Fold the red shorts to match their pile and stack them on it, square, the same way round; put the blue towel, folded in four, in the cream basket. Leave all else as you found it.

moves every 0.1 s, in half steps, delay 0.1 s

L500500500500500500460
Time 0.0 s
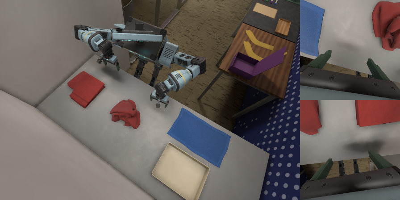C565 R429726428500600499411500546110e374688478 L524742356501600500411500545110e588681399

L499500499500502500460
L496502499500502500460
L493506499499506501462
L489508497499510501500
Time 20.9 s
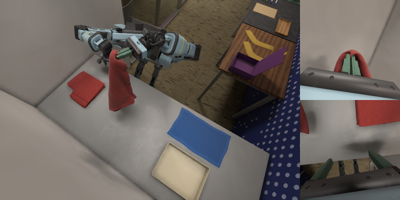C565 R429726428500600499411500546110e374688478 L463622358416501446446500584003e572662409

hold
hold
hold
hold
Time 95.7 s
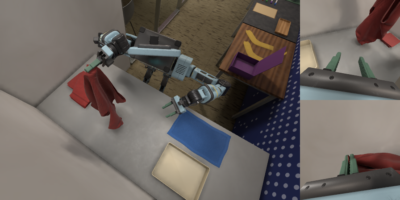C565 R432624342437500422462587531004e430668436 L530716328422557474468500595055e638711375

hold
hold
hold
hold
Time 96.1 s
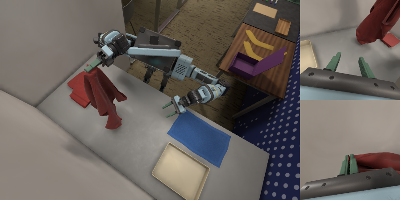C565 R432624342437500422462587531004e430668436 L530716328422557474468500595055e638711375

hold
hold
hold
hold
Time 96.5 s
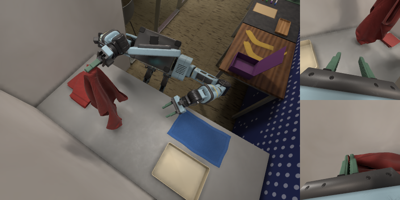C565 R432624342437500422462587531003e430668436 L530716328422557474468500595055e638711375

hold
hold
hold
hold
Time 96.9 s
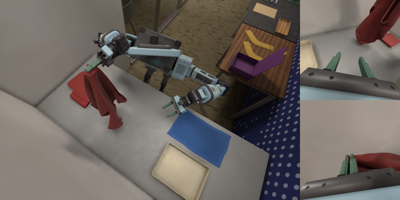C565 R432624342437500422462587531004e430668436 L530716328422557474468500595055e638711375

hold
hold
hold
hold
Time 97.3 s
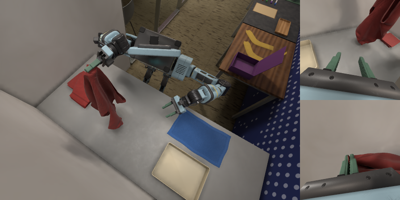C565 R432624342437500422462587531004e430668436 L530716328422557474468500595055e638711375

hold
hold
hold
hold
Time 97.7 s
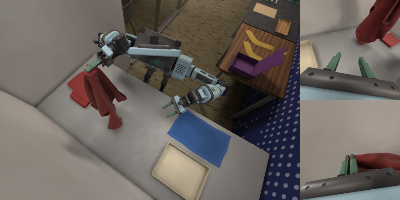C565 R432624342437500422462587531004e430668436 L530716328422557474468500595055e638711375

hold
hold
hold
hold
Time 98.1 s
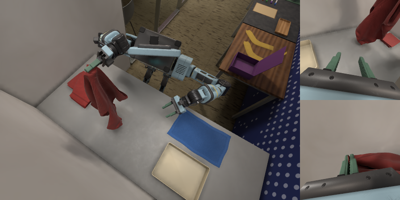C565 R432624342437500422462587531003e430668436 L530716328422557474468500595055e638711375

hold
hold
hold
hold
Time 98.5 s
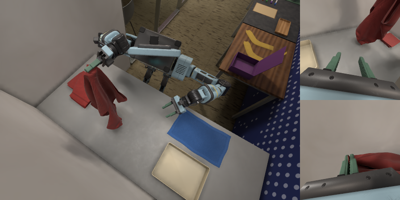C565 R432624342437500422462587531004e430668436 L530716328422557474468500595055e638711375

hold
hold
hold
hold
hold
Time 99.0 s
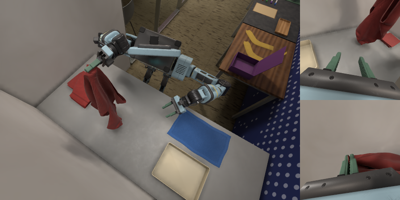C565 R432624342437500422462587531004e430668436 L530716328422557474468500595055e638711375

hold
L503498500
L506498500
L506496500
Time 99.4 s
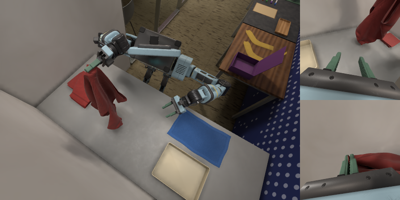C565 R432624342437500422462587531004e430668436 L530716328422557474468500595055e638711375

L507496498500498500500
L510496498500496497500
L511496500
L513494498501498499500
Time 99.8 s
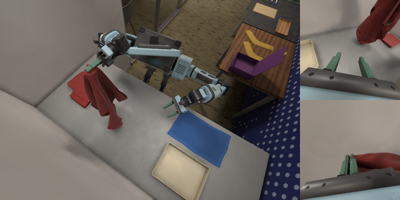C565 R432624342437500422462587531004e430668436 L532715327423558473467500594055e638711376

L516492498500496500500e507496510
L516492498500496500500e509494511
L517492500500496500500e509496511
L518494498503494500500e509498511
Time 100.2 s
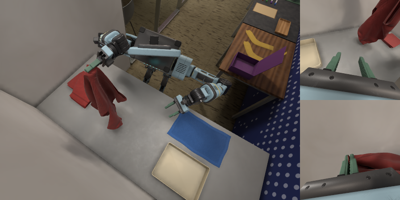C565 R432624342437500422462587531004e430668436 L535713327424558471465500594055e639710378

L521492498503494500500e509500511
L523490500501494499500e509500511
L523490500501494499500e510498513
L523490500503496500500e510498513
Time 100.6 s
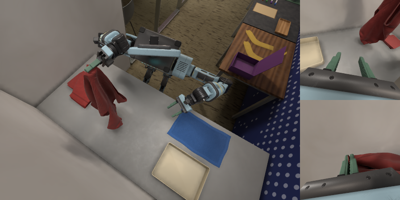C565 R432624342437500422462587531003e430668436 L539711327426559469461499592055e641710380

L525490500503496503500e511504514
L525490500503494503500e511506514
L525490503504494501500e510506513
L525490503504494501500e511506514
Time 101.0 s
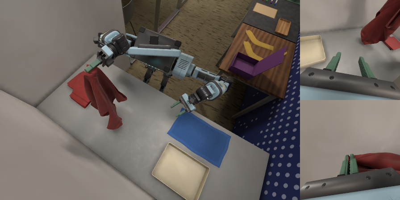C565 R432624342437500422462587531004e430668436 L544709327426559467457497590055e644711383

L525492503503494503500e509508511
L524490504503494503500e509508511
L523492505504496501500e507506510
L523492505506496503500e509508511
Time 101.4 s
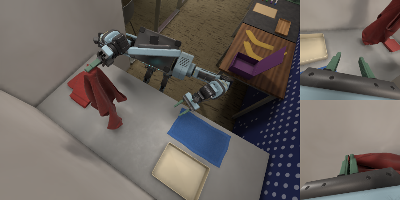C565 R432624342437500422462587531003e430668436 L550707327427559465453494588055e646712386

L520492505504496504500e507514507
L518492507504498504500e506514506
L517494508507498504500e506514506
L517494508506498506500e503516503
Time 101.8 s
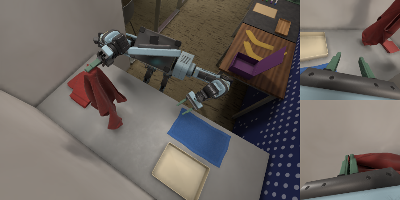C565 R432623342437500422462587531003e430668436 L554706329426558466451490587055e647715387

L514494508506500506500e503514503
L510494510504502504500
L509494511504502504500
L506494511506502503500
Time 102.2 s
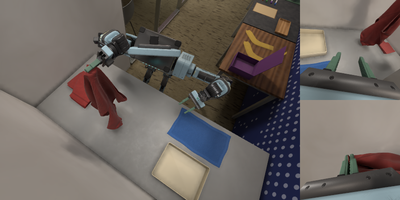C565 R432624342437500422462587531004e430668436 L557704330424556468451484586055e648718388

L502492513507502504500
L500492514504502504500e497506497
L500492514504504504500e499508499
L497494514506506503500e501496501
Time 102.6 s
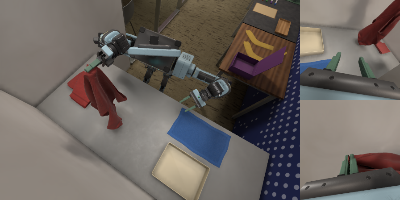C565 R432623342437500422462587531004e430668436 L558703333422555471453479586055e648721387

L495492514504506501500e503486506
L493490516504506501500e507470515
Re500498500 L493490516504506501500e481530468
L493488516501506501500e475546454
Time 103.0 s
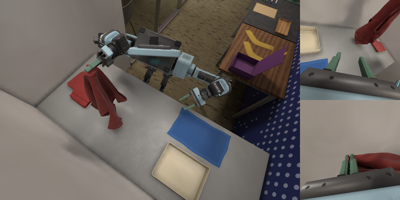C565 R432624342437500422462587531004e431668436 L557701336420555476457475587055e648718389

Re499498501 L483490520501510499500e468538449
L478488523501512496500e475516459
L478486523501512499500e480502469
Re500498503 L469486515500516503500e480498475
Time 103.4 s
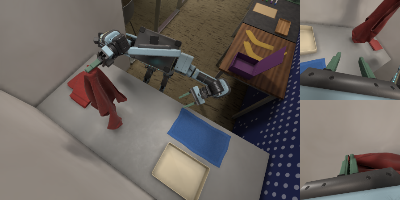C565 R432624342437500422462587531004e430668436 L556699339419555481461474588055e644723382

L443490504497526511500e473502462
L418490495495534520500e458506451
L407490493495534523500e453506448
L405488497493532521500e450502451
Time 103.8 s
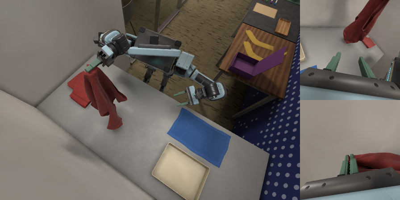C565 R432624342437500422462587531004e431668436 L544697340413549495480473594055e638724374

L408488500492528520500e446496453
L412490501493526518500e451490461
L414492502495522517500e453490465
L417494502493518516500e453488468
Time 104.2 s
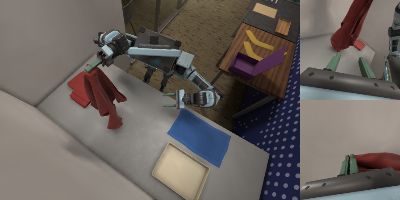C565 R432623342437500422462587531004e431668436 L524695340407536513505477597055e627723364

L419498502492516514500e453488471
L424502501492514511500e454484475
L425506500492510509500e453484477
L429508498492508509500e456488479
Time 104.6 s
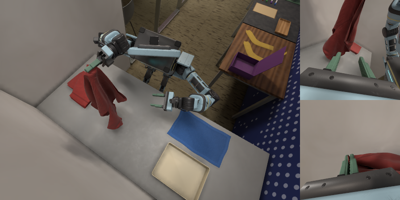C565 R432623342437500422462587531004e431668436 L507694340407527523519483597055e616720357

L436510499492506509500e459490482
L442510499493504507500e467486488
L448510499492504506500e469480489
L452512501493504504500e470484490
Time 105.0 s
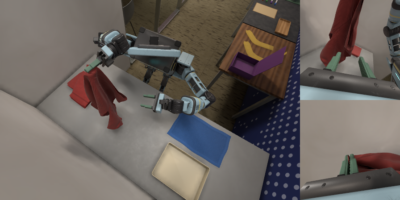C565 R432623342437500422462587531003e431668436 L493696339406523526525490596055e607717353

L458512501492502503500e472490492
L465508499493500502500e474492492
L472508500494500503500e482492493
L475508500496500501500e484490499
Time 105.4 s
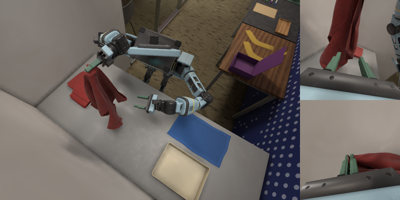C565 R432623342437500422462587531003e430668436 L483699339406523527527497596055e601714351

L480506500496500501500e486490497
L486504500e490492499
L492502500
hold
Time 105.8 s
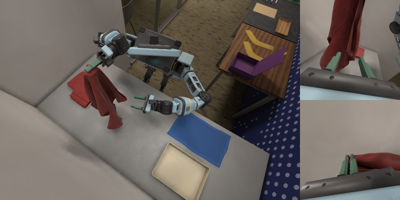C565 R432624342437500422462587531003e430668436 L479700339406522526527500596055e598712351

hold
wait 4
L496500501499500499531
L492502503e493508496
L485504507e487512493
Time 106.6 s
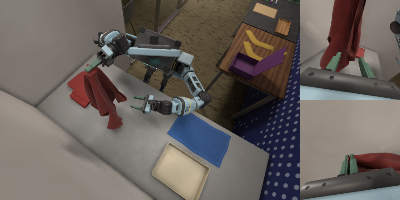C565 R432624342437500422462587531004e431668436 L478700339406523526527500596059e597712351

L476508510500498500500e483510497
L468506513499496501500e479500496
L466506515499496501500e482494496
L466508515500496500500
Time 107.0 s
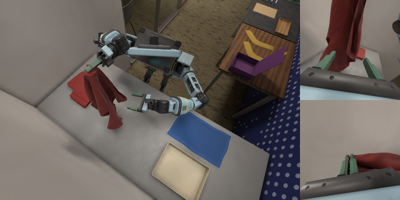C565 R432623342437500422462587531004e431668436 L473701341406523525526500597086e594714349

L463510515500496500500
L463510515500496500500
L465508516500496500500
L466508515500496500500
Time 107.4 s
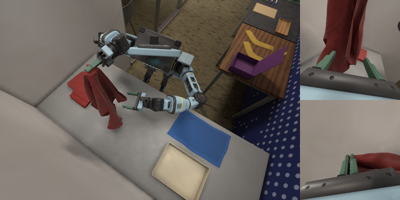C565 R432624342437500422462587531004e430668436 L465703344405523522523500597086e589712349

L466508515500496500500
L469508512500496500500e477486500
L473506510e482484502
L482504507500498500500
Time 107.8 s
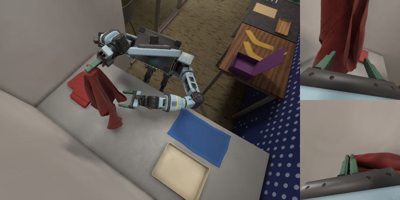C565 R432624342437500422462587531003e431668436 L458705347405523520520500598086e584710348

L487502504
L494502503
hold
hold
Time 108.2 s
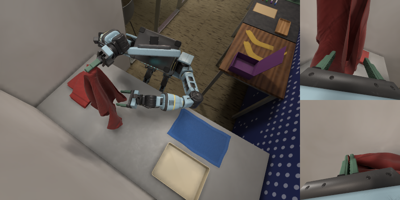C565 R432623342437500422462587531004e431668436 L455706348405523519519500598086e582708349

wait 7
L500500500500500500474
hold
hold
hold
hold
hold
